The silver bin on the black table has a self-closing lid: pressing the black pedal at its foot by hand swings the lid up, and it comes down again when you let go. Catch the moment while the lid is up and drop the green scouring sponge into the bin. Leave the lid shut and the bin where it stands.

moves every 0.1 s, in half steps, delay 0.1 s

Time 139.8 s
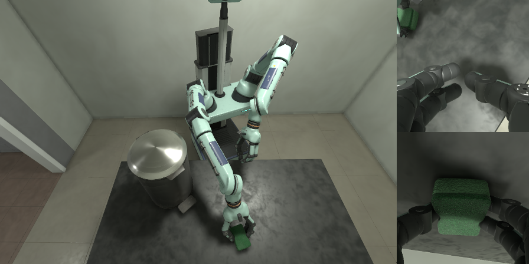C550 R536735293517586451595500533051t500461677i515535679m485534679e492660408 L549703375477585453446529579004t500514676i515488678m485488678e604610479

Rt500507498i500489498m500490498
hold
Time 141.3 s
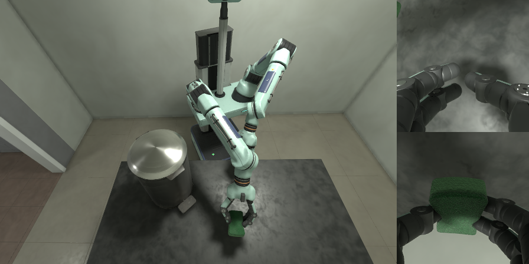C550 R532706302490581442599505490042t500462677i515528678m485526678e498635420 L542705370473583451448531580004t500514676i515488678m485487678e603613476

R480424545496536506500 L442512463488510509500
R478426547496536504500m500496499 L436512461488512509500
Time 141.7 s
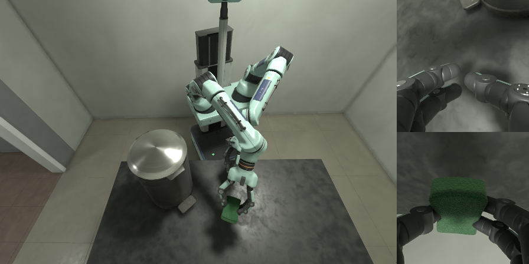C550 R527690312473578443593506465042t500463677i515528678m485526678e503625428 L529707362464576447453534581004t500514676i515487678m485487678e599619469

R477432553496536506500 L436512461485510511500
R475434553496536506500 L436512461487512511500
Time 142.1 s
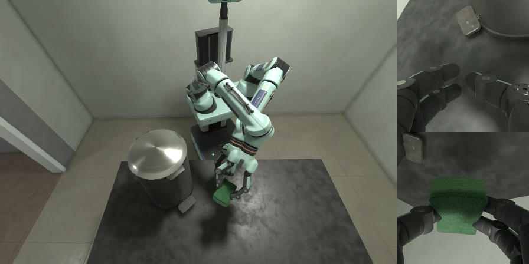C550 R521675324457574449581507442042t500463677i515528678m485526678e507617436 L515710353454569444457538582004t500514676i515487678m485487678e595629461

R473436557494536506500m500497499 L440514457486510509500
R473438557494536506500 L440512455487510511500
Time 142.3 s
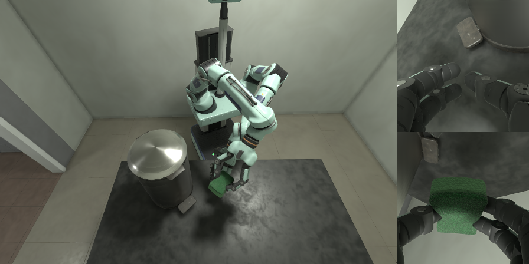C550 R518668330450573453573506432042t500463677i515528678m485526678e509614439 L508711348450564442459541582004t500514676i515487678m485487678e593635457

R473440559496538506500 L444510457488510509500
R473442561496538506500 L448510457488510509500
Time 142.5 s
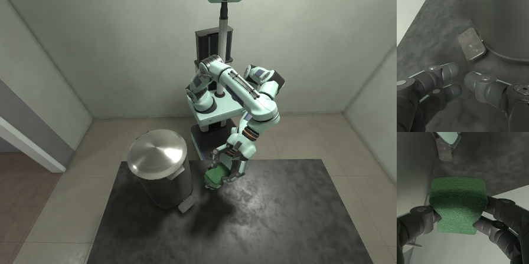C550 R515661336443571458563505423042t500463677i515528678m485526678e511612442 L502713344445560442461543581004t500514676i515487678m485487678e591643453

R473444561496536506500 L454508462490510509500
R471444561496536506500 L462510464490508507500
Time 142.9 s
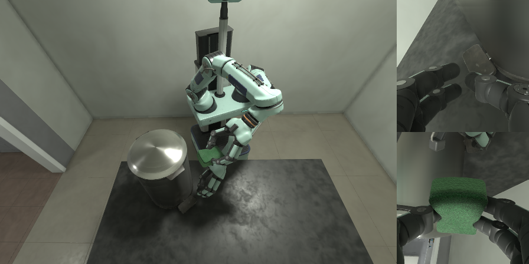C550 R508649349432567472541503409042t500463677i515528678m485526678e514610447 L492715336439553442464547581004t500514676i515487678m485487678e587658447

R477458549496528504500e510498506 L477502481494504506500
R482466539498524504500e512500505 L485504483494502504500
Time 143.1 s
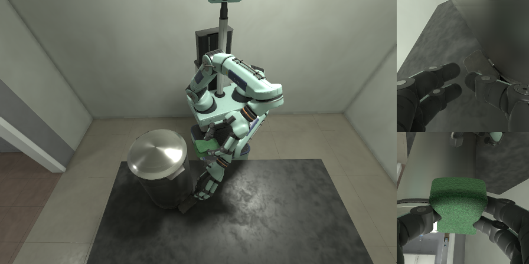C550 R505644355428566478530501405042t500463677i515528678m485526678e515608449 L489715333436551442465547581004t500514676i515487678m485487678e584664446

R486474529498518504500 L489502487496502502500
R491484522500514504500 L490502492498502502500
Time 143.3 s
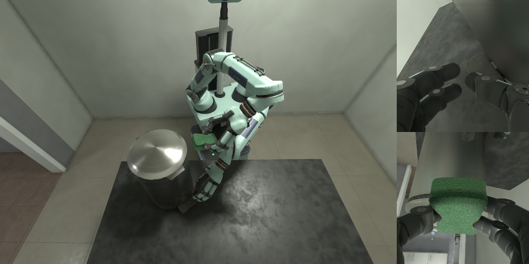C550 R503640359426565483523500403042t500463677i515528678m485526678e515608450 L488715332436549442465549580004t500514676i515487678m485487678e583668445

R495492512
R500498502500502500500
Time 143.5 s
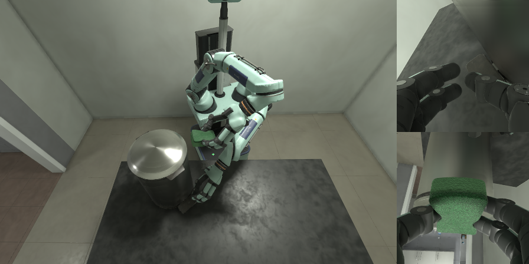C550 R502639361425564486519500402042t500463677i515528678m485526678e516608450 L487716331435549442465549580004t500514676i515487678m485487678e581670445

hold
R500500500
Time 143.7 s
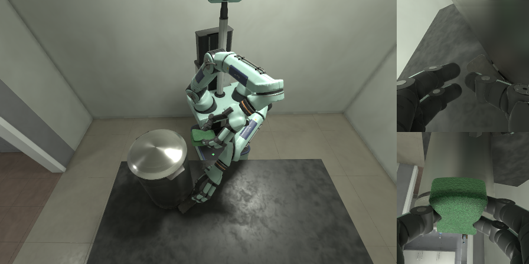C550 R502639361425564486519500402042t500463677i515528678m485526678e517608450 L487716331435549442465549580004t500514676i515487678m485487678e581671445

L500502498
L496514496
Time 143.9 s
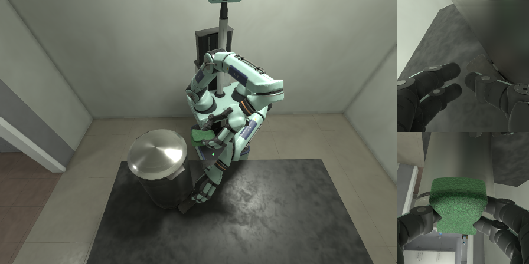C550 R502639361425565486519500402042t500463677i515528678m485526678e517608450 L487716331435549442465549580004t500514676i515487678m485487678e581670445

L490528494
L486538491
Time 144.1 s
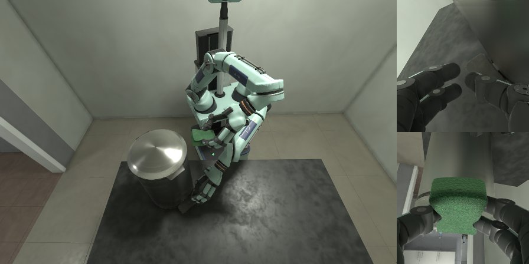C550 R502639361425565486519500402042t500463677i515528678m485526678e517608450 L486718330435549442465549580004t500514676i515487678m485487678e580672445

L489540489
L494536494
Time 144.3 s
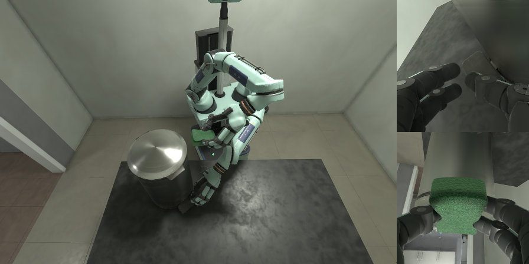C550 R502639361425565486519500402042t500463677i515528678m485526678e517608450 L485722329435549442465549580004t500514676i515487678m485487678e578676444

L500530498
L502524500
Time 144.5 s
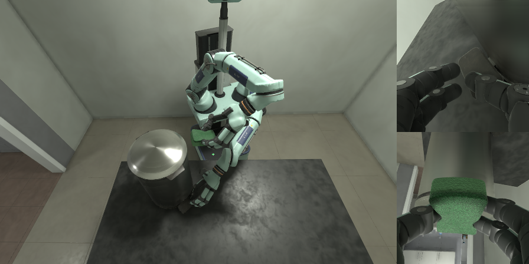C550 R502639361425565486519500402042t500463677i515528678m485526678e517608450 L484726329435549442465549580004t500514676i515487678m485487678e576680444

L500524500t500501501
L502530498
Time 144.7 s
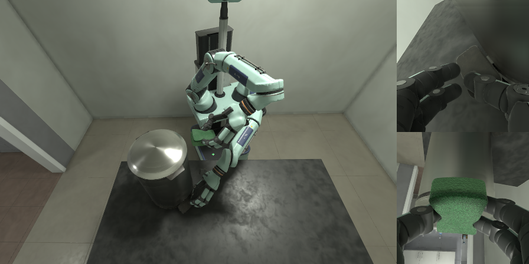C550 R502639361425564486519500402042t500463677i515528678m485526678e517608450 L484727329434548442465549580001t500511675i515487678m485487678e576681444

L502536498t500505502
L504540496t500508503
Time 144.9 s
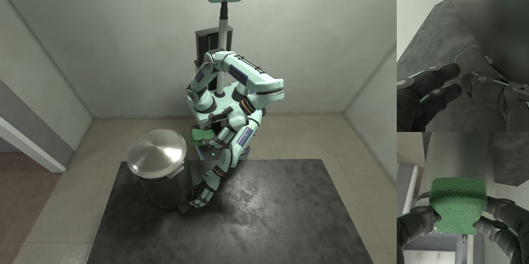C550 R502639361425564486519500402042t500463677i515528678m485526678e517608450 L484727329434548442465549580000t500509674i515487678m485487678e576681444

R498502498 L504544496t500510504
L504544496t500512505
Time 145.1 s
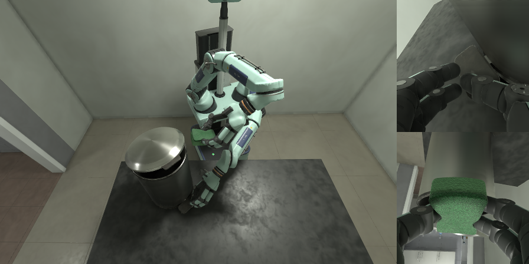C550 R502639361425564486519500402042t500463677i515528678m485526678e517608450 L484729329434548442465549580000t500507673i515487678m485487678e576683444

L504542496t500513506
L504538496t500514506
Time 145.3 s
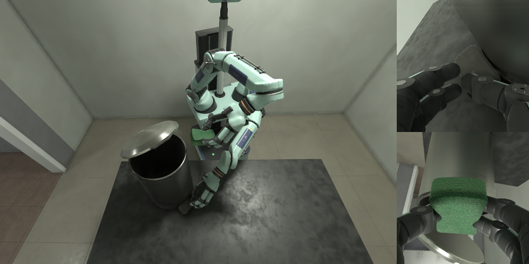C550 R502639362425564486519500402042t500463677i515528678m485526678e516608450 L484731329434548442465548580000t500508674i515487678m485487678e575684444

R500500496 L502536498t500514506
Lt500514505
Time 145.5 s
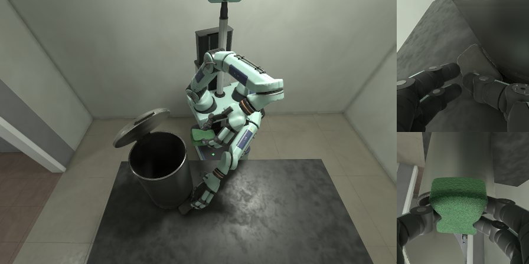C550 R502639361425564485519500402042t500463677i515528678m485526678e516608450 L484733329434548442464548580001t500511675i515487678m485487678e575685444

hold
L500522500t500513504
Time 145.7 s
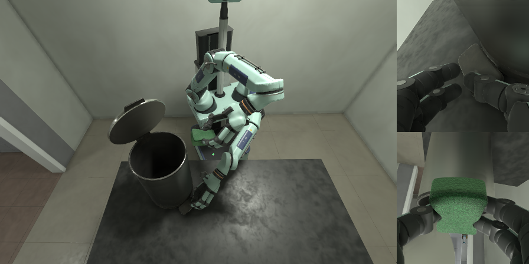C550 R502639361425564485519500402042t500463677i515528678m485526678e517608450 L485734329434548442464548580002t500512676i515487678m485487678e575686444

R500502498 Lt500514504
hold
R496502496
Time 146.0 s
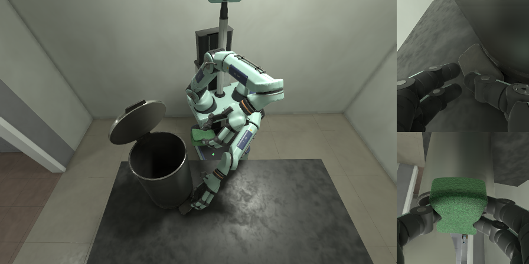C550 R502639361425564486519500402042t500463677i515528678m485526678e517608450 L485733328434548442464548580002t500512676i515487678m485487678e575686444

R480500493
R460500490 Lt500514505
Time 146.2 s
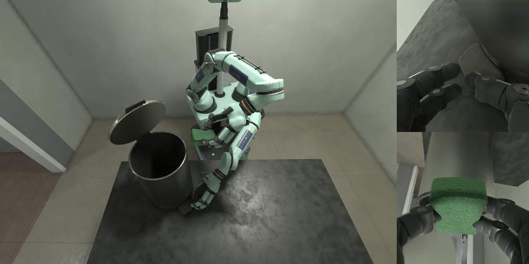C550 R502639361425564486519500402042t500463677i515528678m485526678e516608450 L485733328434548442464549580003t500513676i515487678m485487678e575686444

R435500487
R415502482
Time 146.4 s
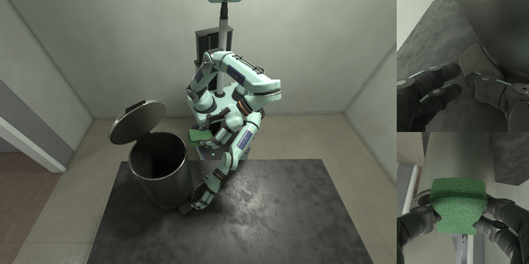C550 R498638361425564486519500402042t500463677i515528678m485526678e514607450 L485733328434548442464549580003t500513676i515487678m485487678e575686444

R399502479
R393504479 Lt500514504
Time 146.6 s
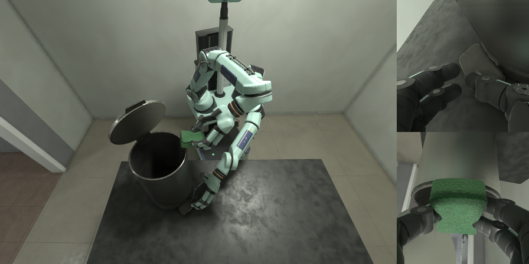C550 R490638359425564486519500402042t500463677i515528678m485526678e509606450 L485733328434548441464549580004t500514677i515487678m485487678e575686444

R395510479
R403518479
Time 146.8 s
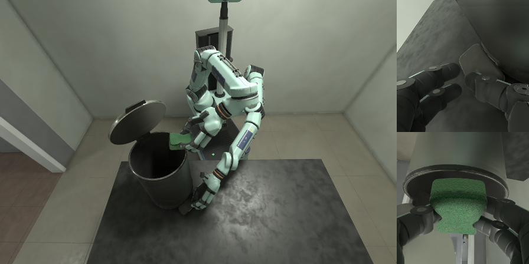C550 R478639357425564486518500402042t500463677i515528678m485526678e503604450 L485733328434548441464549580004t500514677i515487678m485487678e575686444

R423530482 Lt500515504
R443538487
